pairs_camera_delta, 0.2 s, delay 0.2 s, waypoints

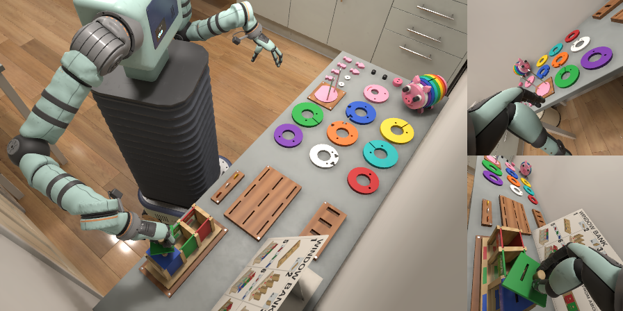R -183 217 883, 2 57 82, 100 3 -4, 10, tips 13 26 105, 18 49 106, 4 49 104. L 122 -355 1318, 3 57 82, -96 -21 18, 81, tips 13 10 103, 18 -89 104, 3 -90 105. Base. Camera 1023, -3 -57 -82

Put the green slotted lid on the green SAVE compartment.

R: position x=+20 y=-10 z=+12 rotation rx=-0.2 ry=-9.9 rz=-14.2 grip=-10 thumb thumb_x=+1 thumb_y=+4 thumb_z=-1 index index_x=+0 index_y=-4 index_z=-1 middle middle_x=+0 middle_y=-1 middle_z=+0 | L: position x=+0 y=+0 z=+0 rotation rx=-0.1 ry=+0.0 rz=+0.0 | base forward=+0 left=+0 turn_left=+0.1
